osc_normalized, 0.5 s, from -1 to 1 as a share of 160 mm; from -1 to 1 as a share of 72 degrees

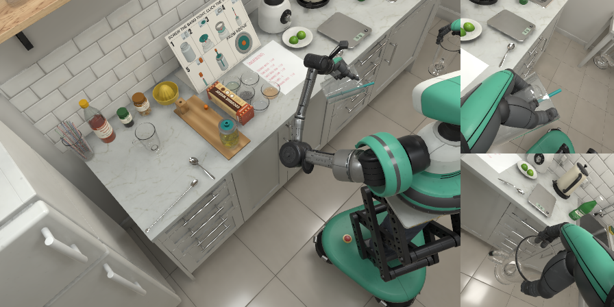R 430 -329 1131, 1 1 -100, 91 42 1, 73, tips 15 4 124, 23 93 126, 6 92 125, -10 43 56, -22 42 50. L 439 81 1128, -46 -56 -69, -88 38 28, 0, tips 33 -30 125, 23 -32 78, 5 -34 77, -9 -31 73, -21 -35 73. Base. Camera -372 687 2229, 52 -5 -85, -30 -95 -12

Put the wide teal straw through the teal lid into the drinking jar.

[0.000, 0.000, 0.000, 0.000, 0.000, 0.000, -0.22, 0.000, 0.000, 0.000, 0.000, 0.000, 0.000, 0.000, 0.000, 0.000, 0.000, 0.000, 0.000, 0.000, 0.000, 0.000, 0.000, 0.000, 0.000, 0.000, 0.000, 0.000, 1.00, 0.000, 0.000, 0.000, -0.028, -0.003, 0.000, 0.006, -0.001, 0.000, 0.000, 0.000, 0.000, 0.000, 0.011, 0.008, 0.084, 0.072, 0.000]
